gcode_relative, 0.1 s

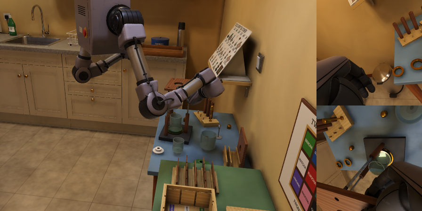R 390 -188 306, -10 99 9, 9 10 -99, 5, tips 15 35 124, 21 56 125, 5 55 125, -12 43 56, -28 40 51. L 346 284 249, 3 5 -100, -100 1 -3, 30, tips 15 -24 125, 22 -69 125, 5 -69 125, -11 -40 66, -27 -37 59. Base. Camera -398 -1255 792, 46 79 -40, 88 -48 5

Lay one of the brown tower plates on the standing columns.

T1 G91 G1 X0.1 Y0.4 Z-3.1 A0.1 B0.8 C0.2 S0.0
